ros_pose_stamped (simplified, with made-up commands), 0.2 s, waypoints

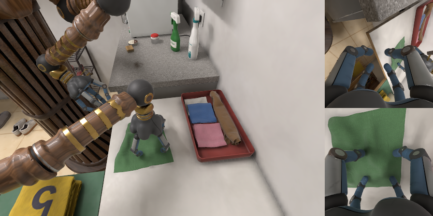R 644 -152 839, 0 0 -100, 95 -32 0, 112, tips 0 -66 179, 66 0 179, 0 66 179, -66 0 179. L 344 -51 885, 67 6 -74, 46 75 48, 53, tips 0 36 179, 36 0 179, 0 -37 179, -36 0 179. Base. Camera 834 -444 1419, -26 62 -74, 94 33 -5
right_pose: {position: {x: 0.6438, y: -0.1521, z: 0.8386}, orientation: {x: 0.811, y: 0.585, z: 0.000, w: 0.003}}
right_gripper: {position: 0.1121}
right_thumb: {thumb_x: 0.0000, thumb_y: -0.0657, thumb_z: 0.1789}
right_index: {index_x: 0.0659, index_y: -0.0003, index_z: 0.1789}
right_middle: {middle_x: -0.0001, middle_y: 0.0660, middle_z: 0.1788}
right_ring: {ring_x: -0.0656, ring_y: 0.0001, ring_z: 0.1790}
left_pose: {position: {x: 0.3442, y: -0.0510, z: 0.8855}, orientation: {x: 0.323, y: 0.875, z: 0.153, w: 0.327}}
left_gripper: {position: 0.0533}
left_thumb: {thumb_x: 0.0000, thumb_y: 0.0363, thumb_z: 0.1785}
left_index: {index_x: 0.0365, index_y: 0.0002, index_z: 0.1787}
left_middle: {middle_x: -0.0002, middle_y: -0.0365, middle_z: 0.1787}
left_ring: {ring_x: -0.0365, ring_y: -0.0004, ring_z: 0.1786}
base: {forward: 0.0000, left: 0.0000, turn_left: 0.000}

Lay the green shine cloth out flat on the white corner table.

right_pose: {position: {x: 0.6320, y: -0.1313, z: 0.8347}, orientation: {x: 0.807, y: 0.591, z: 0.000, w: 0.000}}
right_gripper: {position: 0.1124}
right_thumb: {thumb_x: 0.0000, thumb_y: -0.0660, thumb_z: 0.1789}
right_index: {index_x: 0.0681, index_y: -0.0010, index_z: 0.1788}
right_middle: {middle_x: -0.0001, middle_y: 0.0664, middle_z: 0.1788}
right_ring: {ring_x: -0.0645, ring_y: -0.0011, ring_z: 0.1795}
left_pose: {position: {x: 0.3442, y: -0.0511, z: 0.8855}, orientation: {x: 0.320, y: 0.876, z: 0.152, w: 0.328}}
left_gripper: {position: 0.0531}
left_thumb: {thumb_x: 0.0000, thumb_y: 0.0364, thumb_z: 0.1785}
left_index: {index_x: 0.0366, index_y: 0.0003, index_z: 0.1787}
left_middle: {middle_x: -0.0002, middle_y: -0.0366, middle_z: 0.1787}
left_ring: {ring_x: -0.0366, ring_y: -0.0004, ring_z: 0.1785}
base: {forward: -0.0001, left: -0.0001, turn_left: 0.001}
